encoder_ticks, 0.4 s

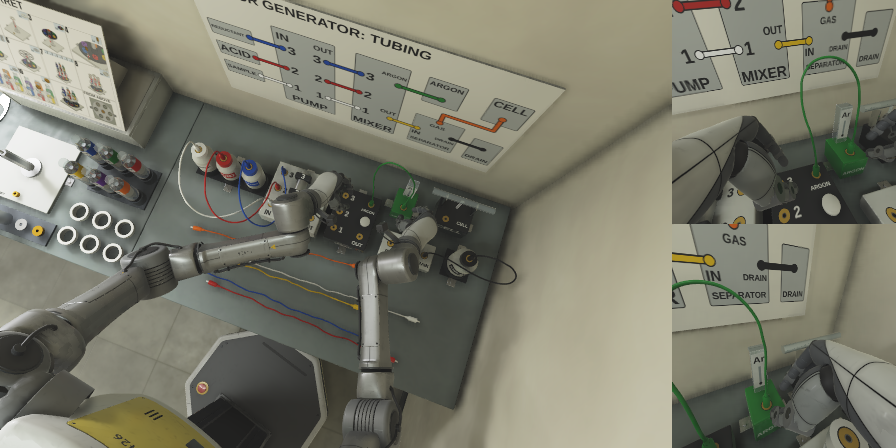R joints 29 10 -35 67 -9 -44 91, 764 -84 112, 31 44 -84, 87 -48 7, 14, tips 15 29 134, 16 72 136, 7 47 80, -11 43 71. L joints 25 16 -41 83 -2 -53 82, 703 74 122, 20 -42 -89, -94 -35 -5, 13, tips 15 -30 134, 17 -72 135, 7 -47 80, -11 -43 71. Torso joints 922. Base. Camera 409 -96 1231, 19 14 -97, 58 -81 0
2383,2163,1647,2809,1941,1548,3080,14,15,29,134,16,72,136,7,47,80,-11,43,71,2333,2226,1587,2988,2021,1447,2985,13,15,-30,134,17,-72,135,7,-47,80,-11,-43,71,922,0,0,2048

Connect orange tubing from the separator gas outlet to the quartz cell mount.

2386,2201,1552,2879,1924,1443,3030,13,15,30,134,16,71,136,7,47,80,-11,43,71,2314,2310,1563,3217,2039,1150,2912,13,15,-30,134,16,-71,135,7,-47,80,-11,-43,71,920,0,0,2048
